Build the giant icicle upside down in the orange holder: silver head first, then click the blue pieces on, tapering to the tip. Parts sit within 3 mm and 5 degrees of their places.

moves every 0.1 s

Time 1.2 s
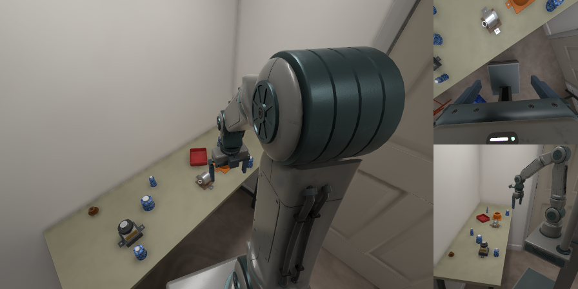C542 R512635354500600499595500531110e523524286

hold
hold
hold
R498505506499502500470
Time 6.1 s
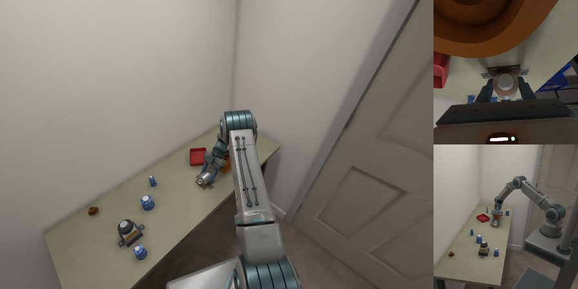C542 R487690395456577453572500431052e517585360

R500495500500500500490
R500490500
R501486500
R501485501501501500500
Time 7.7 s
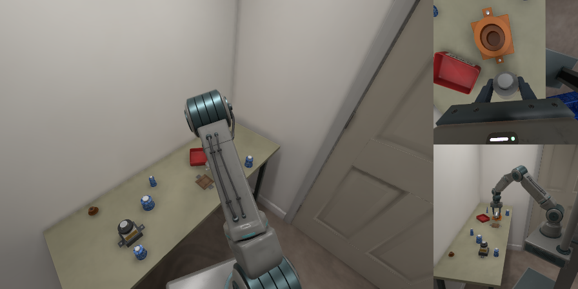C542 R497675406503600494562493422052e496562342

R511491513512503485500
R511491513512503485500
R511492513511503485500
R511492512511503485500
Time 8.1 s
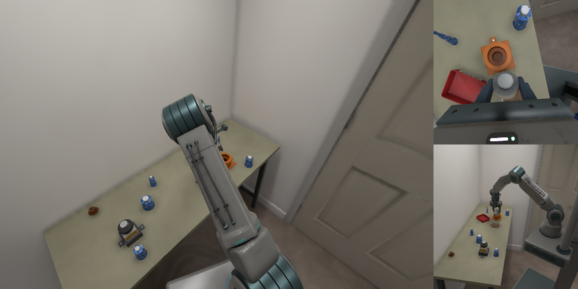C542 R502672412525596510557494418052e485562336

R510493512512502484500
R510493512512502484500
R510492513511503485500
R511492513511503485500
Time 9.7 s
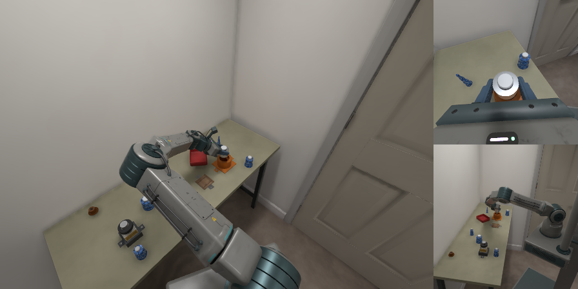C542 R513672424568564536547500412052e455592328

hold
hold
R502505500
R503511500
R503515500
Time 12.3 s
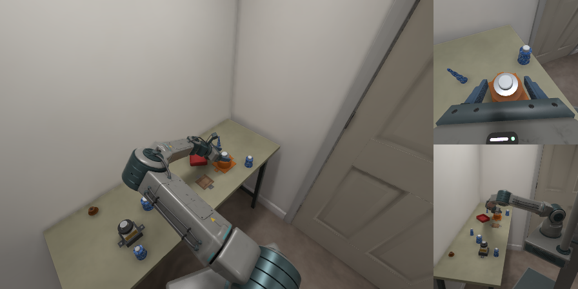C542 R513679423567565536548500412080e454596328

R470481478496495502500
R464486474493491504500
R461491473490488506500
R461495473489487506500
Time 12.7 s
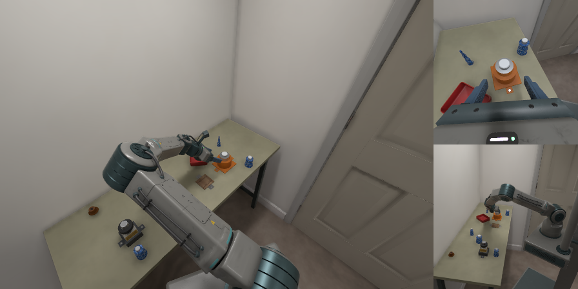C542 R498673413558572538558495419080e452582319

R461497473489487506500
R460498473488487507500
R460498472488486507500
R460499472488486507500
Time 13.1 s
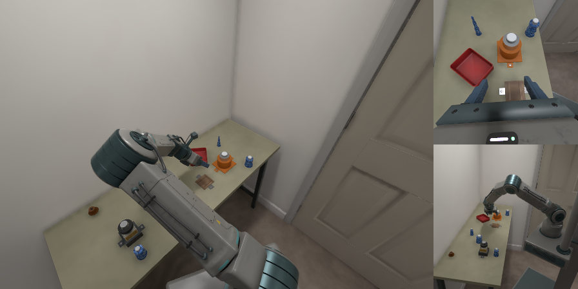C542 R481671401543583535574489434080e456568312

R459500472488486507500
R460501472488487507500
R461501471489487507500
R460501470489486507500
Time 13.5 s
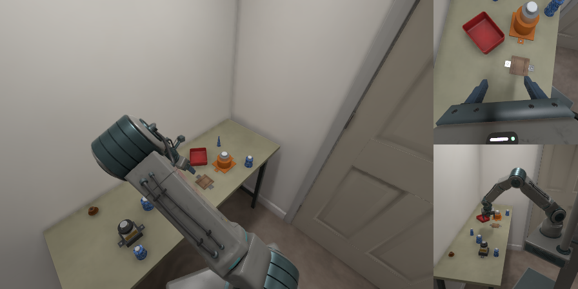C542 R464671389528592528587488452080e463558309

R459501471488486507500
R460502471488486507500
R460502471488486507500
R460502470488486507500
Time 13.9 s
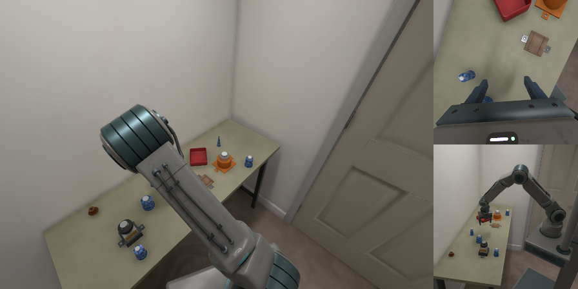C542 R446672377514598517596491474080e468554311

R460503470489487507500
R460505470489487507500
R462508472491489506500
R467512476494493504500
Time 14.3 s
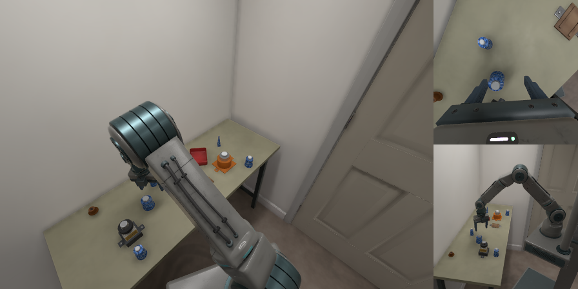C542 R429673364502600503600498493080e469555313

R475514481496496502500
R487513489
R497509497
R501505500
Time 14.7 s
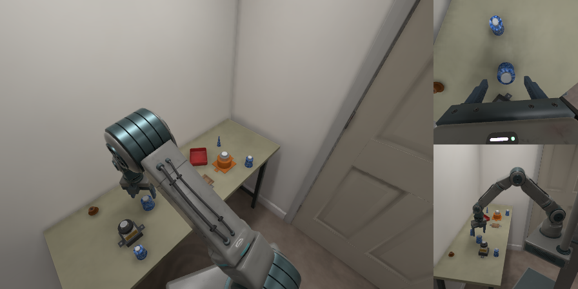C542 R423678359501600500600499497080e466558314

hold
R500501500
hold
hold
R501510501
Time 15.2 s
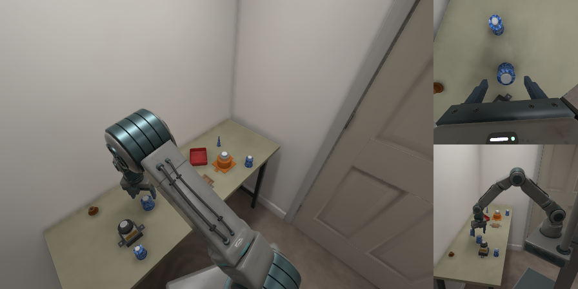C542 R423679359500600500600500497080e465559314

R501520501
R501524501
R500521501500500500482
R500518501
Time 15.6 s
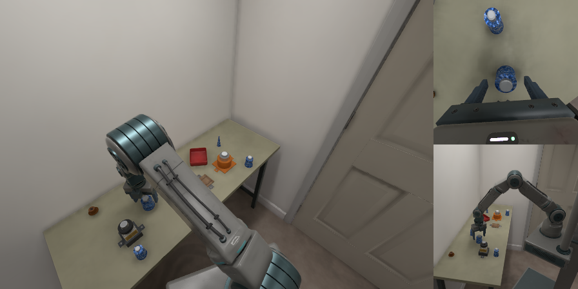C542 R423688360500600500600500497080e463564317

R501516500
R500509500
hold
hold
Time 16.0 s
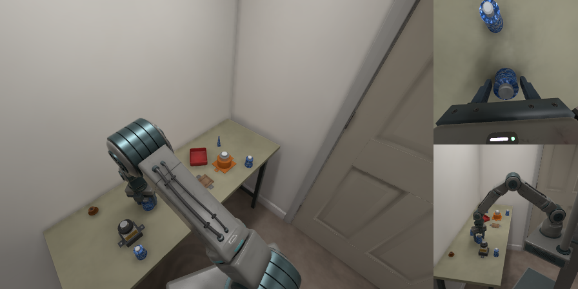C542 R423692360500600500600500497062e461567318

R501499500500500500460
R501500500500500500460
R500500500500500500490
R500500500500500500490
R500498500500500500490
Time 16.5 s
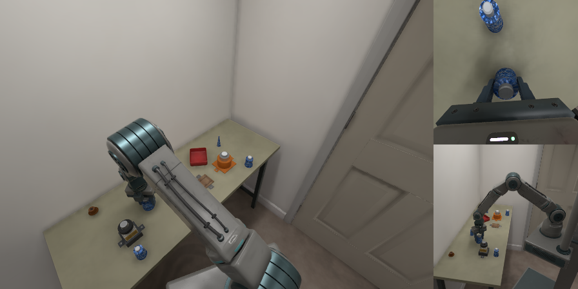C542 R423692360500600500600500497048e461567318

R501490501
R505481504
R517474512
R529472521
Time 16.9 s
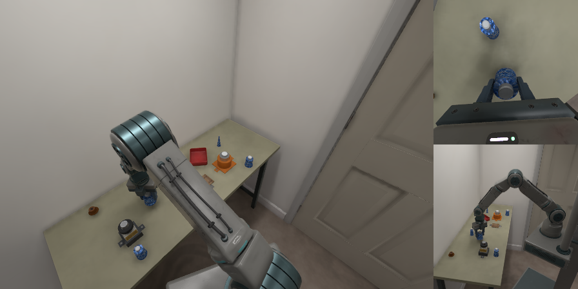C542 R428684363500600500600500497048e465562318

R538474526
R541479529
R543483530
R544484531
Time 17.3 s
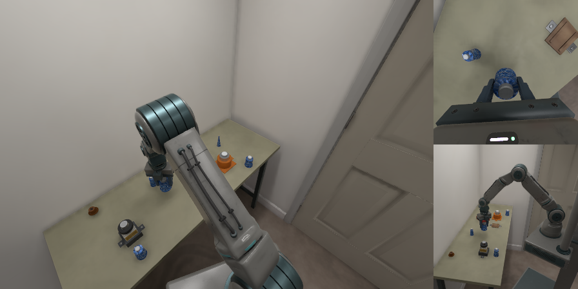C542 R445675375500600500600500497048e477555322

R545485531
R544487531
R544488532
R544489532
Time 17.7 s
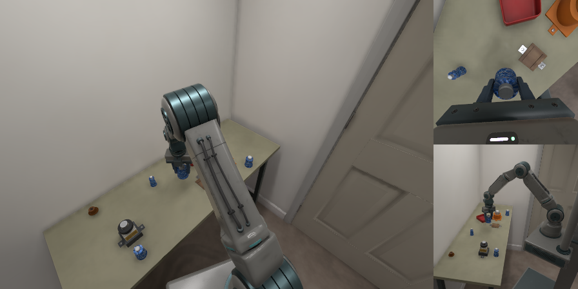C542 R464670389500600500600500497048e488552328

R545489532
R545490531
R544490532
R544491532500500499500
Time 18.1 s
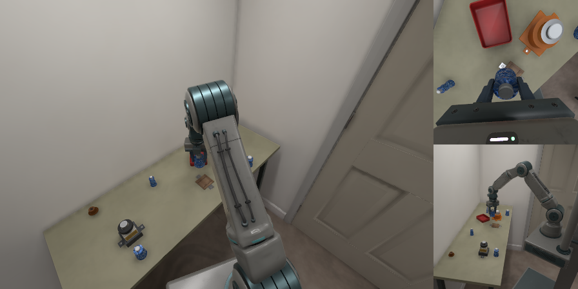C542 R482665402500600500600500497048e498553334

R545491532
R545492531
R545494531
R544497531
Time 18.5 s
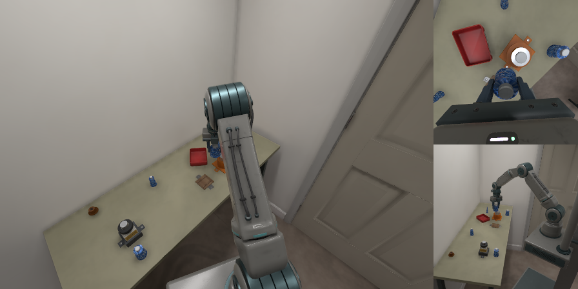C542 R501662416500600500600500497048e507556341

R538503527
R529508521
R516510511
R505509504
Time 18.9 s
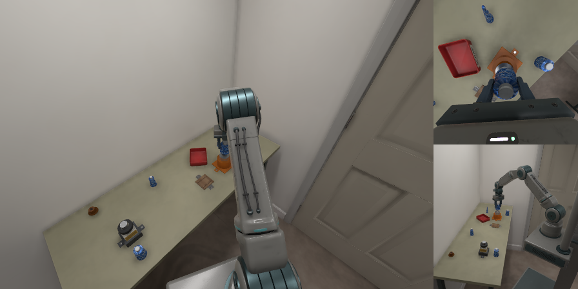C542 R512666423500600500600500497048e514562347

R500505501
R499502500
hold
R500500499
hold
R500500500
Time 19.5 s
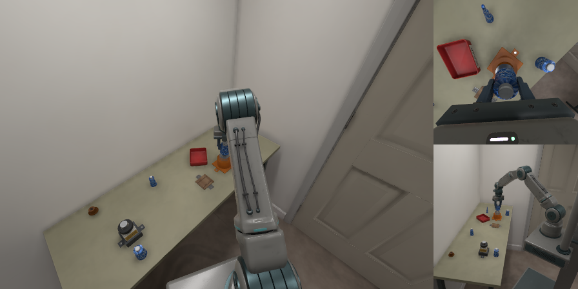C542 R512667423500600500600500497048e513563348

R500501500
R499506501
R498511501
R498513501
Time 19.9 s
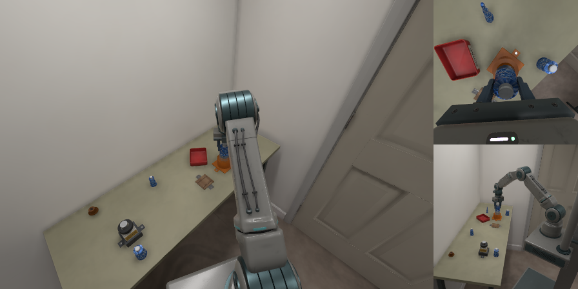C542 R511670423500600500600500497048e513565349

R499512501
R500509500
R501507500
R500504500
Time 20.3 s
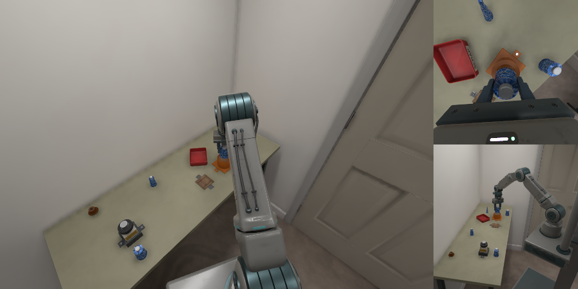C542 R511673424500600500600500497048e513567350

R500504500
R500505500
R500506499
hold
R500506499
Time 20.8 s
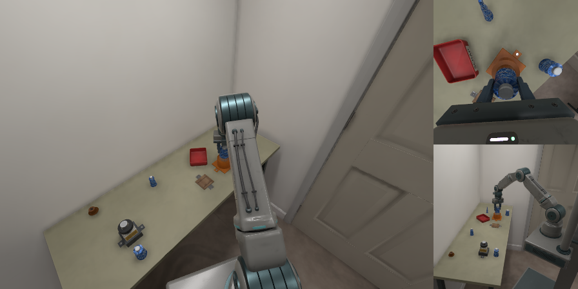C542 R511673424500600500600500497048e513567351

hold
hold
R500504499
R500502499500500500528
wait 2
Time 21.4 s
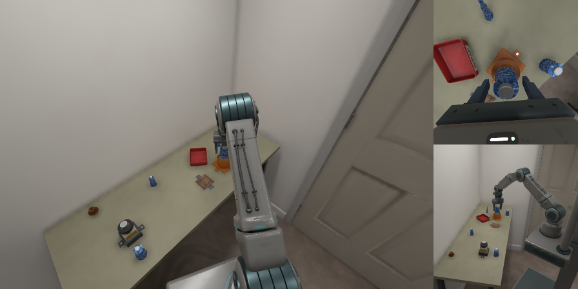C542 R511674423500600500600500497076e513567350

hold
R500497501
R500490501
R501481500
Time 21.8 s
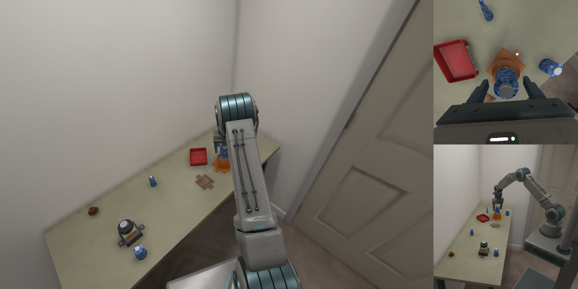C542 R511672424500600500600500497076e513566350

R503468499
R506459499
R514458499
R524465499
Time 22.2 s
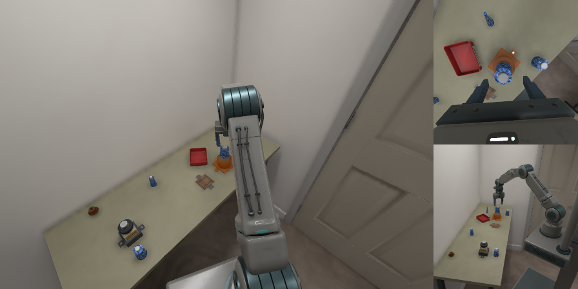C542 R514657423500600501600500497076e515559345

R536484498499500500500
R542504498
R544521497
R542529497
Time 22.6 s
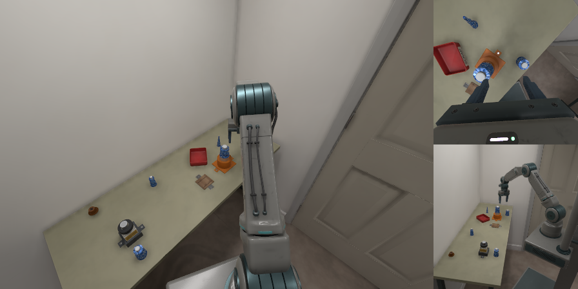C542 R530656422500600500600500497076e523558345

R538535497500500499500
R532538498
R521538499
R512534499
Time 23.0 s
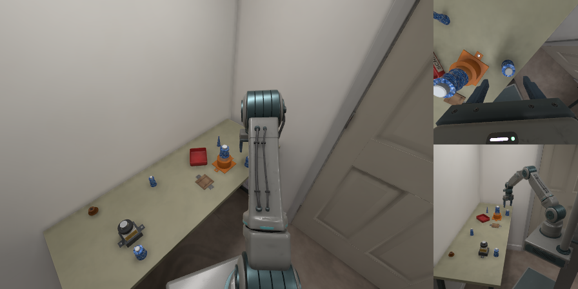C542 R544672422500600500600500497076e530565350

R505523499
R501512499
R500505500
hold
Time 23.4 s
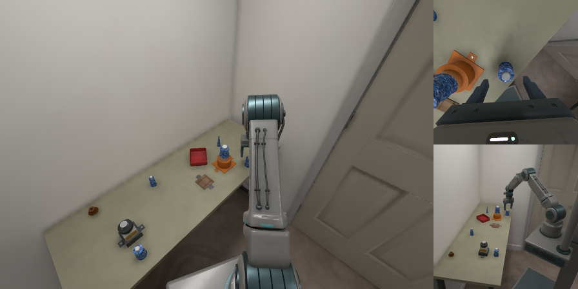C542 R545679421500600500600500497076e531568352

hold
R500500500
hold
hold
R501510502
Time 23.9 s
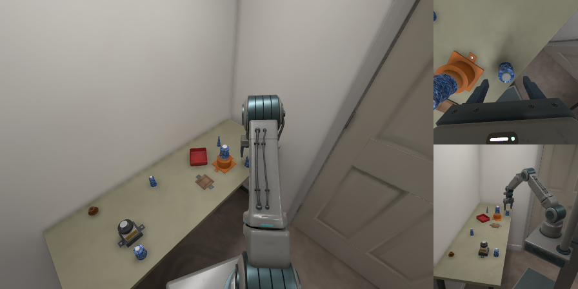C542 R545679422500600500600500497076e531569352

R501519503
R501523503
R501521502500500500479
R501518501
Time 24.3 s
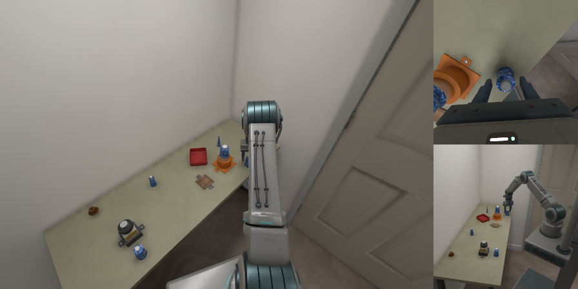C542 R545688423500600500600500497055e532575356

R500515500
R500508500
R500503500
hold
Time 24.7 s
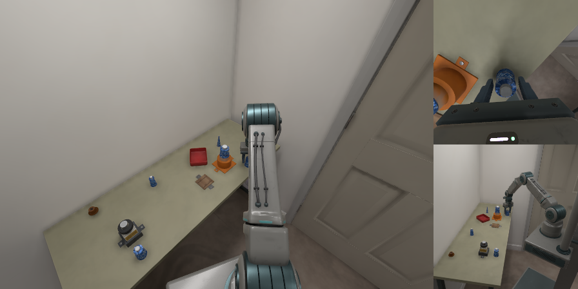C542 R546692423500600500600500497055e532577357

R500500500500500500460
R499500500500500500460
R500500500500500500460
R500500500500500500490
R500498500500500500490
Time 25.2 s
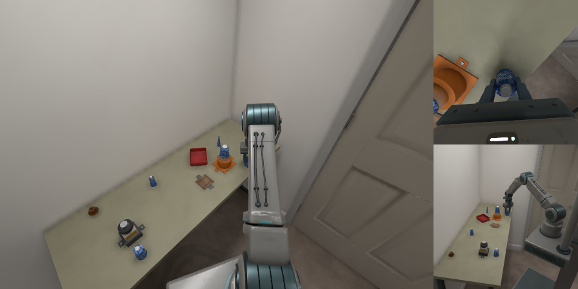C542 R545692423500600500600500497041e532577357

R500491500500500500490
R499481500
R498468500
R496457500
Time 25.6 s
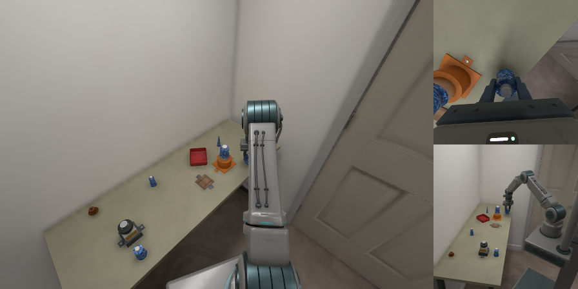C542 R545684423500600500600500497040e531573354

R491451500
R486451500
R478454501500500500500
R472457501
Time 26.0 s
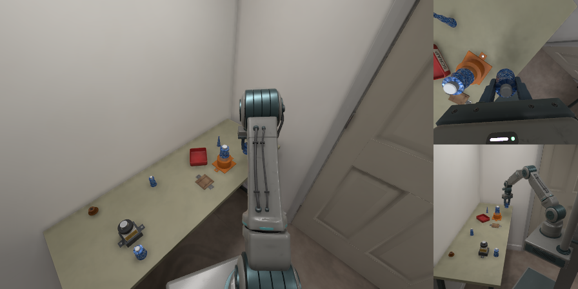C542 R539664423500600500600500497040e528562348

R464464501
R459471501
R455478501
R455484501
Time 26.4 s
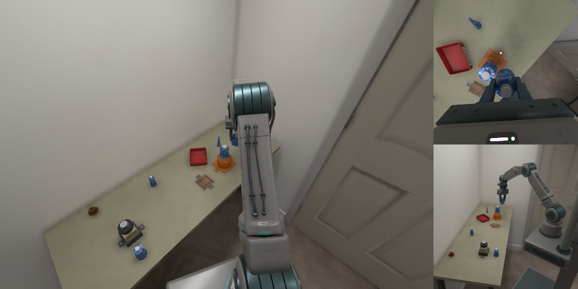C542 R523651423501600500600499497040e519557343

R463497500
R475509500
R488512500
R497508500
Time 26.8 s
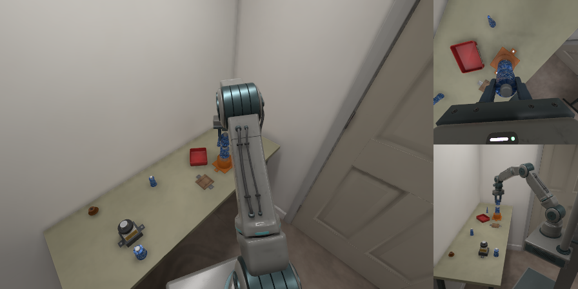C542 R511652423501600500600499497040e514558344

R500504500
R500503500
hold
hold
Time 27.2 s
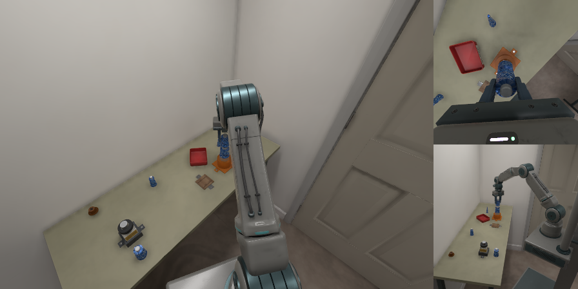C542 R511654423501600500600499497040e514558344

hold
R501505501
R501511501
R500514501
R500513500
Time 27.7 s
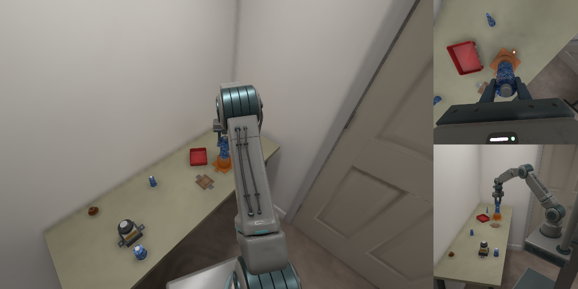C542 R511657424501600500600499497040e514560345

R500509500
R500506500
R500504500
R500505500
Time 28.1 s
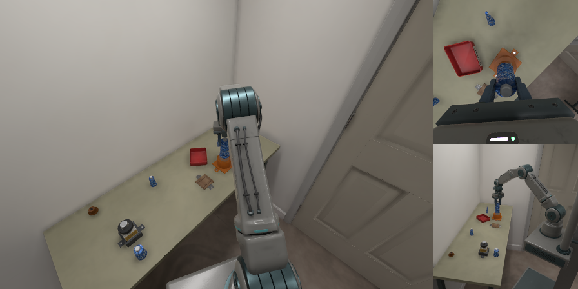C542 R511660424501600500600499497040e514561346

R500507500
R500508500
hold
R500509500
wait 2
R500510499
R500512499
hold
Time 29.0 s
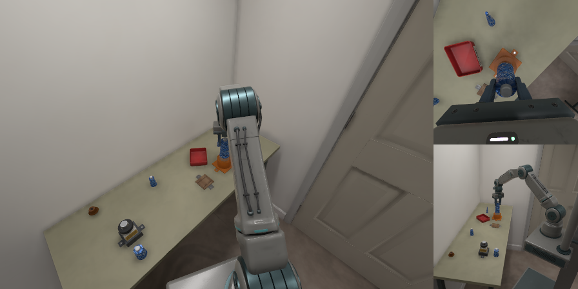C542 R511660424501600500600499497040e514561347

hold
R500513499
R500514499
R500515499
hold
hold
R500516499
R500518499
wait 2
R501520499
R501521499
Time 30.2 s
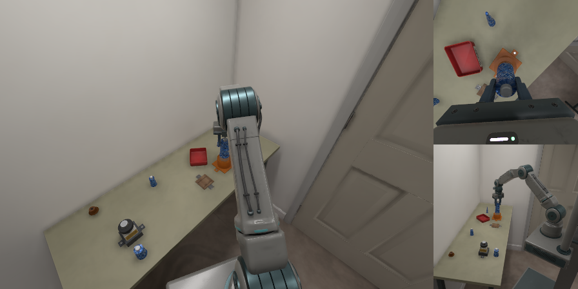C542 R511660425500600501600500497041e514561348

R501521499499500500500
hold
hold
R501511499
R500503499499500500528
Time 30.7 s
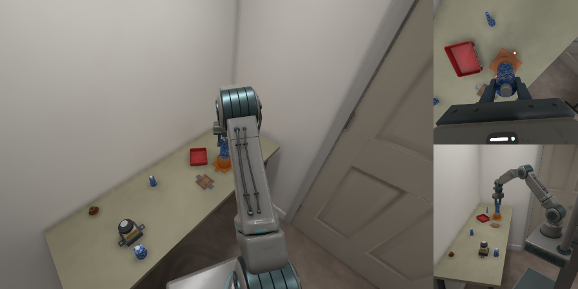C542 R511660424500600501600500497040e514561347

R500502499
R501501499
hold
R500498499
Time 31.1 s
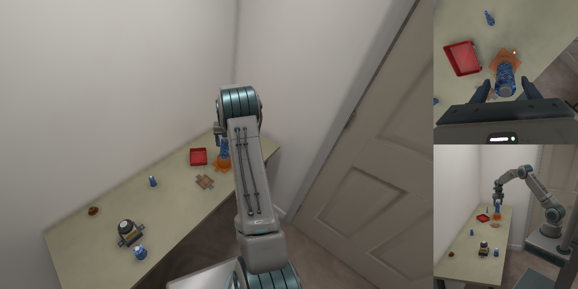C542 R512660423500600500600500497068e514561346

R499491499
R498482495
R493478482
R487481466
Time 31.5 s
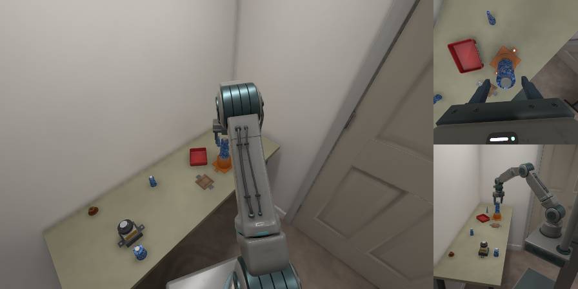C542 R510655420500600500600500497068e513556342

R482489455500499500500
R481497450499498500500
R480503449499497501500
R480505450500497501500
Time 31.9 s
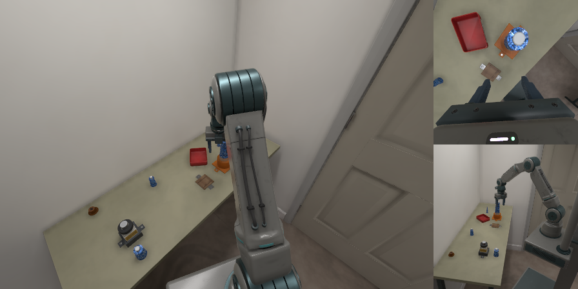C542 R502652400500600500600500500068e511544329

R480506450500497500500
R478507450499496500500
R476509450499495500500
R475509451500495500500
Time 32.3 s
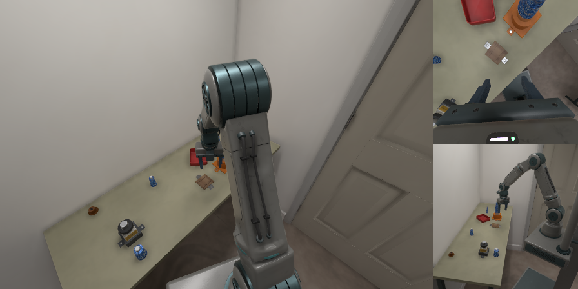C542 R493655379500600500600500505068e509536317

R474508452500494500500
R472508454499494500500
R470509455499494500500
R468509456500495500500
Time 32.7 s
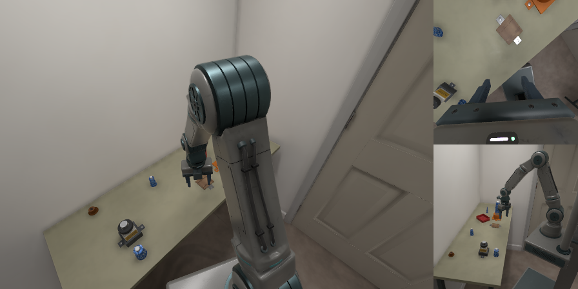C542 R482659359501600500599499514068e505533308

R466508457500495501500
R464508459499494501500
R463509461499494500500
R461509461500495500500
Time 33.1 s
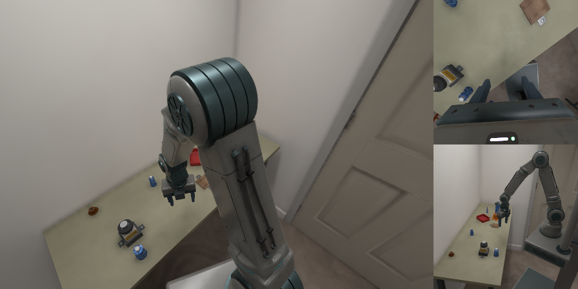C542 R467663341500600500598500522068e498532302

R460509462500495500500
R459509464500495500500
R458510465500496501500
R458511465499497501500
